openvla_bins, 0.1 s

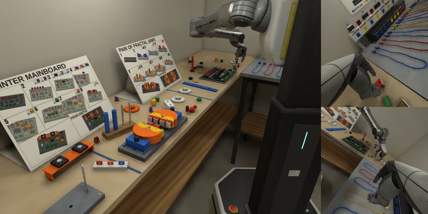R 871 -356 1478, 0 89 45, -81 -26 53, 21, tips 14 25 134, 16 77 135, 7 47 80, -11 44 71. L 570 -333 1732, 1 89 45, -82 27 -51, 22, tips 14 -24 134, 17 -77 136, 7 -47 80, -11 -44 71. Base. Camera 533, 0 -89 -45

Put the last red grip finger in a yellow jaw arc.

128 128 128 128 128 128 52 128 128 128 128 128 128 128 128 128 128 128 128 128 133 130 128 125 126 54 128 128 128 128 128 128 128 128 128 128 128 128 128 128 128
